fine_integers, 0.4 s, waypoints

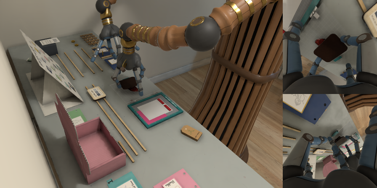R 504 -388 115, 0 52 -85, 1 85 52, 28, tips 0 -25 177, 143 0 160, 0 23 176, -140 0 163. L 518 -211 51, -1 1 -100, 100 3 -1, 100, tips 0 59 178, 116 0 177, 0 -60 179, -116 0 177. Base. Camera 989 648 744, -42 -66 -62, -85 52 3
50353,-38790,11520,-174,-30233,-8475,2847,0,-2513,17659,14300,3,16029,11,2294,17572,-14040,2,16260,51784,-21142,5089,-21751,-22460,-27,9950,0,5925,17836,11556,4,17736,-13,-5985,17857,-11562,-7,17723,0,0,0

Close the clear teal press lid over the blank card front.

49819,-38689,11449,446,-30087,-8710,3181,0,-2626,17793,14437,3,15818,11,2410,17762,-14474,2,15854,51842,-21644,3340,-21825,-22559,9,8482,0,3843,17263,11550,4,17741,-13,-2888,16980,-11590,-6,17704,10,-1,-3
